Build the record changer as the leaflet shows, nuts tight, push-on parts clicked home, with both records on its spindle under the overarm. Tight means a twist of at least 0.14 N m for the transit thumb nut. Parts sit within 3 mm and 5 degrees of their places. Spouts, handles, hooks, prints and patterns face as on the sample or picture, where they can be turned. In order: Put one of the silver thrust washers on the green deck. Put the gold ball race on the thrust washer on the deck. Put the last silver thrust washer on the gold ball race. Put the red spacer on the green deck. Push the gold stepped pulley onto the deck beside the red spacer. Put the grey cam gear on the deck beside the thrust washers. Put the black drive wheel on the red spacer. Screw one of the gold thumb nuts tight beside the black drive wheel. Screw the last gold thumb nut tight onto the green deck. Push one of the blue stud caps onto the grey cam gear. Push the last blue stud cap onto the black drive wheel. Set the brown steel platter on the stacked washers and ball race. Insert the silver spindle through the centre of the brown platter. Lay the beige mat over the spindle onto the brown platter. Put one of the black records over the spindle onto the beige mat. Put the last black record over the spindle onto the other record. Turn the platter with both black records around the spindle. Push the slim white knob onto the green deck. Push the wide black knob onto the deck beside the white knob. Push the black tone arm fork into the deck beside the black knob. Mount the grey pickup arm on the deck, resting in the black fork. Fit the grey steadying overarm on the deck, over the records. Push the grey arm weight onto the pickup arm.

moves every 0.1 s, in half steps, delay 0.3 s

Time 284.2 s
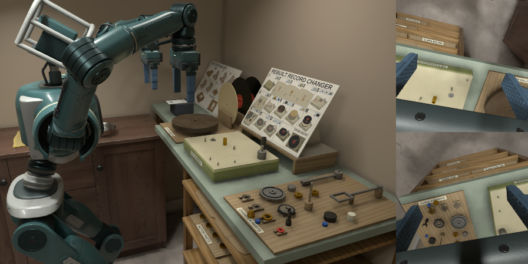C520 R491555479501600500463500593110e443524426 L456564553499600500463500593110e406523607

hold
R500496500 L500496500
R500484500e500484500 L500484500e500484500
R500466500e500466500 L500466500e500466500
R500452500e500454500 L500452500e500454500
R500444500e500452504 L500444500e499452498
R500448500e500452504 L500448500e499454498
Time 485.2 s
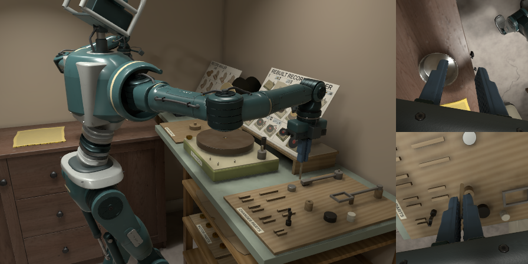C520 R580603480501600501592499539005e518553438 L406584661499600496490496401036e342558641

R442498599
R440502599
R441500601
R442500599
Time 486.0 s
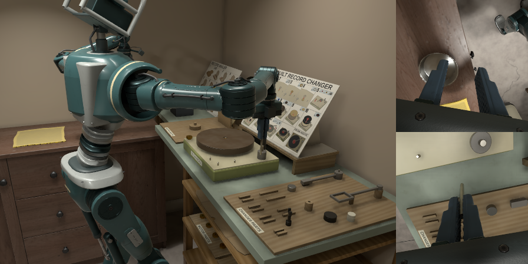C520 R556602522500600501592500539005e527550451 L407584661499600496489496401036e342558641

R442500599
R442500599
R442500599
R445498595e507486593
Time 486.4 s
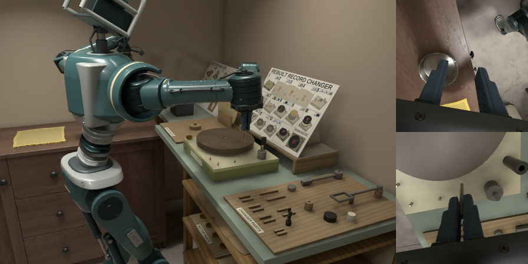C520 R546602540500600500592500539005e533547466 L407584661499600496489496401036e342558641

R449498585
R467498555
R483502527
hold
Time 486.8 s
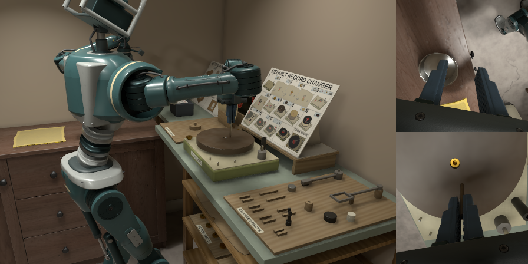C520 R532602563500600500592500539005e536545486 L407584661499600496489496401036e342558641

hold
hold
R500500500
R500502500
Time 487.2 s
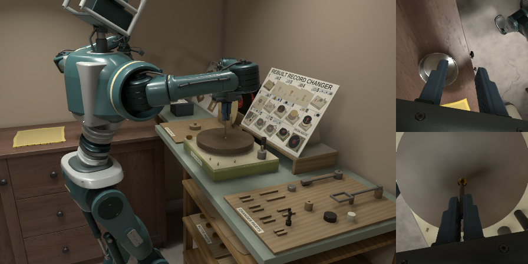C520 R529602568500600501592500539005e536544493 L407584661499600496489496401036e342558641

R501512502
R501522502
R503524501
R502518499
R500510500
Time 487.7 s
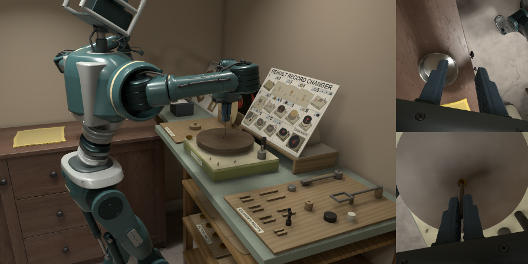C520 R529603568500600501592500539005e536544493 L407584661499600496490496401036e342558640

hold
R500502500
hold
R500502500
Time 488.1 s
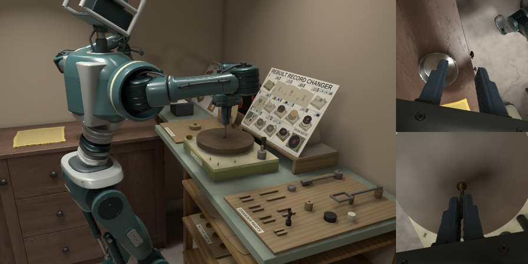C520 R529606568500600501592500539005e536546494 L407584661499600496489496401036e342558640

R500506500
R500510500
R500510500
hold
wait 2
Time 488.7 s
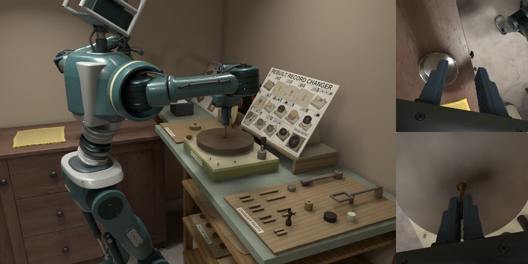C520 R529607568500600501592500539005e536547494 L407584661499600496489496401036e342558640

R500510500
R500514500
R500520500
R500526500
R500528500
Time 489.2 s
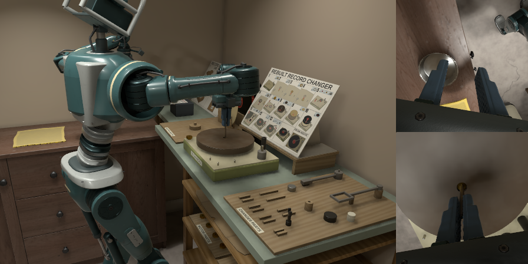C520 R529608568500600501592500539005e536547494 L406584661499600496489496401036e342558640

R500528500
R500524500
R500524500
hold
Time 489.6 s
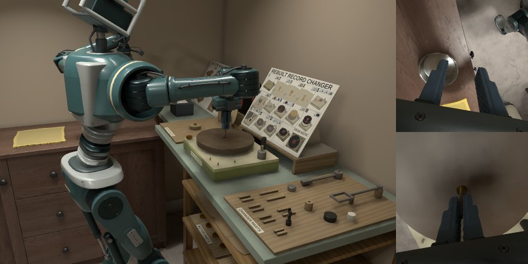C520 R529611568500600501592500539005e536549494 L406584661499600496489496401036e342558640

hold
R502524499
hold
hold
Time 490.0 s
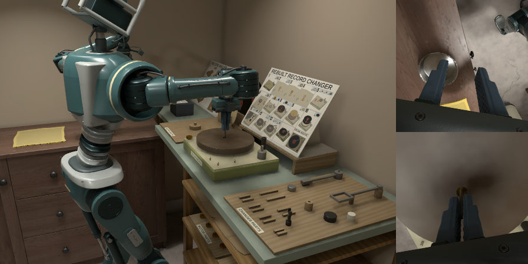C520 R529612569501600501592499539006e536549494 L406584661500600496489496401036e342558640

R502518499
R502512499
R502506499
R502502499
R502500499
hold
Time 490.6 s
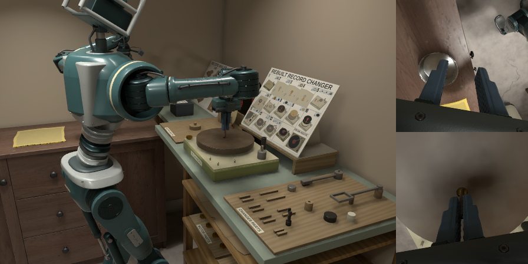C520 R529612569500600501592499539005e536549494 L406584661499600496489496401036e342558640

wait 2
R502500499499500498510
hold
R500500500500500500500
hold
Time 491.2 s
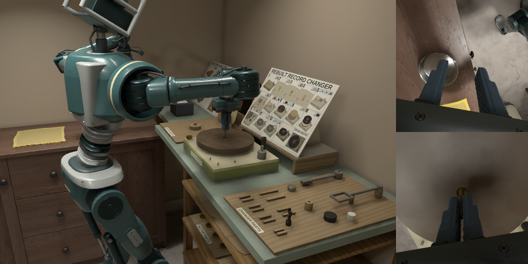C520 R529612569500600501592500539005e536549494 L407584661499600496490496401036e342558641

R500496500
R500482500
R498464501
R494454502500492500500
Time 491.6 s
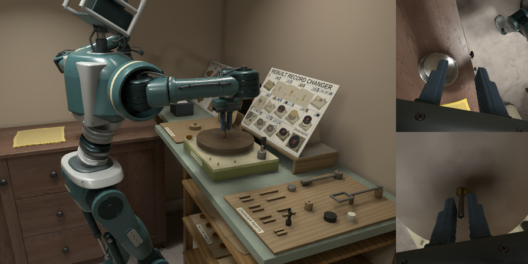C520 R529612569500600501592500539015e536549494 L407584661499600496489496401036e342558641

R487452505502482499500
R476458515503464497500e496476510
R464466522505446496500e494476518
R453470527505432496500
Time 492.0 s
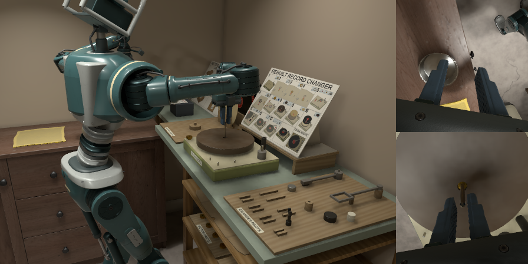C520 R529606569500600501592500540015e536546494 L407584661499600496489496401036e342558641

R449470528505426496540
R450466530507424495540
R448466531507424497540
R447466529507424497540
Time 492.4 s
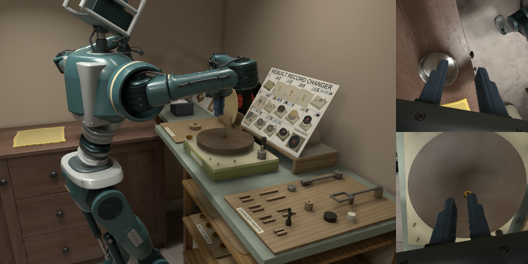C520 R521597573502600505567495574015e535542497 L407584661499600496490495401036e342558641

R445466530507424495540
R447466529507424495540
R447466529506424493540
R449466528507424491540e486482534
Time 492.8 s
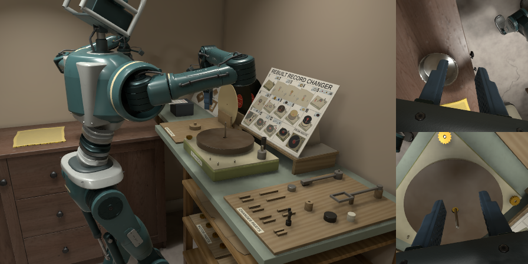C520 R511591579502599510524490596044e534540502 L407584661499600496490496401036e342558641

R449466528506426489539
R449466528507426486500
R448468531507426486500
R448466531507424486500
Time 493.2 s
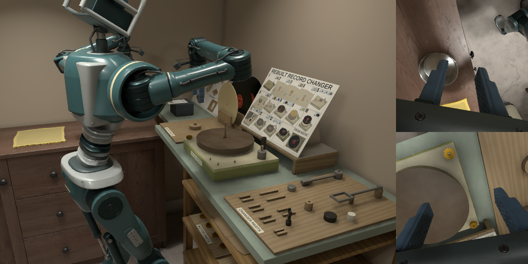C520 R500584585500599515470485594080e531538509 L407584661499600496489496401036e342558641

R448466531507426486500
R447464529509426485500
R449466528509426485500
R451468527507430486500
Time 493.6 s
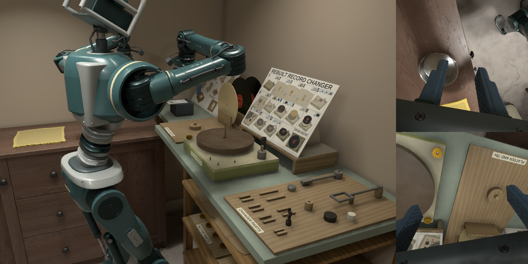C520 R489576591501598520424487564110e528535517 L407584661499600496489496401036e342558641

R456472525505438487500
R467478519504454490500
R479488511504470494500
R491494504503486497500e496492502
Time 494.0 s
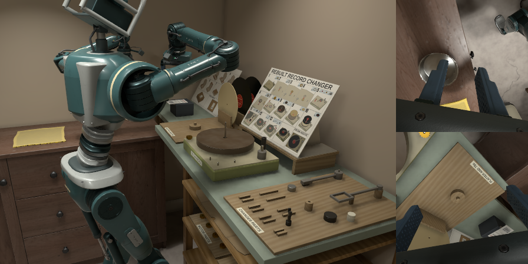C520 R478569597499597526402495517110e523533525 L407584661499600496489496401036e342558641

hold
R500500500500500500500
hold
hold
